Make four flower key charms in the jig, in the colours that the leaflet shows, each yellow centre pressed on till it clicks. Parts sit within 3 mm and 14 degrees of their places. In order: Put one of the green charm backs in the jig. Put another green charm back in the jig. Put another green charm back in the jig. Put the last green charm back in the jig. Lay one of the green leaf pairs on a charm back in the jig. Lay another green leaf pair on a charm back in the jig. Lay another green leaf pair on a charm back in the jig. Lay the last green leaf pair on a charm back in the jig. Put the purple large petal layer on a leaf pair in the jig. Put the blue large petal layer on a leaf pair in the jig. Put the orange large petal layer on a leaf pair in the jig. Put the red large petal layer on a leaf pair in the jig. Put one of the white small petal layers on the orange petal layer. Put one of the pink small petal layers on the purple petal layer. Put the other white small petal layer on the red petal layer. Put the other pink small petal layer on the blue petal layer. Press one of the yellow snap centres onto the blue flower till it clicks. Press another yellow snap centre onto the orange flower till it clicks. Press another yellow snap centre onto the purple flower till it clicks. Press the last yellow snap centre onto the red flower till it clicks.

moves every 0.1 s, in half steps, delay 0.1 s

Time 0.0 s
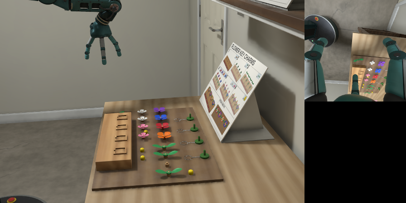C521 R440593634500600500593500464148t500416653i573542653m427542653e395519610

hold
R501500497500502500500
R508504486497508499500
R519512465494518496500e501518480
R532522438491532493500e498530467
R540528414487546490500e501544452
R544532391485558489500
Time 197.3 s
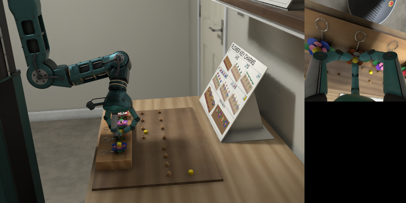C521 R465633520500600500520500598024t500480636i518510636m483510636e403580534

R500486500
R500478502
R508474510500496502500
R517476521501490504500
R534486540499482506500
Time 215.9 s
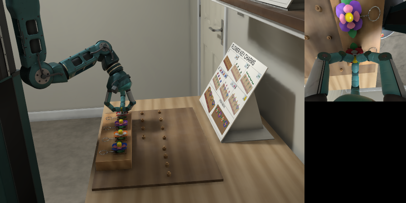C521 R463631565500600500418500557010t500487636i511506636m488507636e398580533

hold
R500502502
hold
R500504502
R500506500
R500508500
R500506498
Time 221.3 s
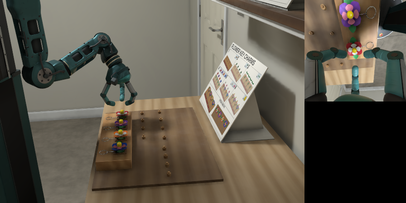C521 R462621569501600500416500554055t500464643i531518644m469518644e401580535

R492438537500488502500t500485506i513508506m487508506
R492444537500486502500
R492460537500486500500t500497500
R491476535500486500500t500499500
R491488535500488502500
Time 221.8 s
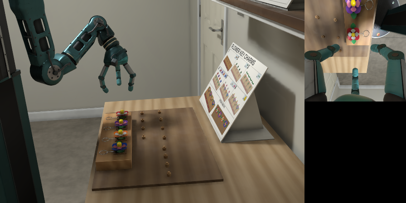C521 R460608578501600500410501544090t500446652i546527652m454527652e406579541

R491496535500488502500
R492500537500488500500
R493500534500488500500
R493500532500488500500
R492500528500488500500
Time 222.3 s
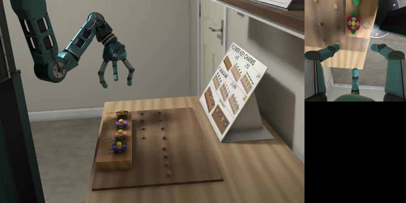C521 R458606587500600500406500534090t500446653i546527652m454527652e407579545

R495500522500492500500
R497500515502494500500
R498500511
hold
hold
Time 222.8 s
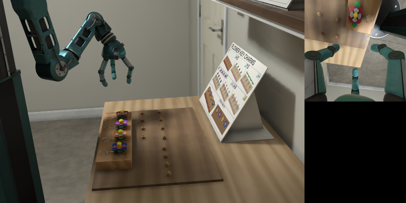C521 R457607591501600500404500528090t500446653i546527652m454527652e408579546

hold
hold
hold
hold
hold
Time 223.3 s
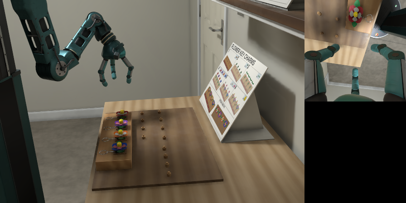C521 R457607591500600500404500528090t500446653i546527652m454527652e408579547

hold
hold
hold
hold
hold
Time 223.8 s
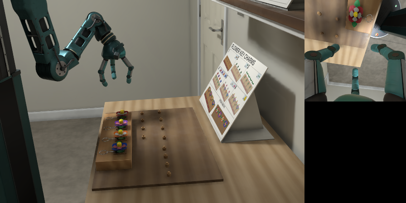C521 R457607591500600500404500528090t500446653i546527652m454527652e408579547

done
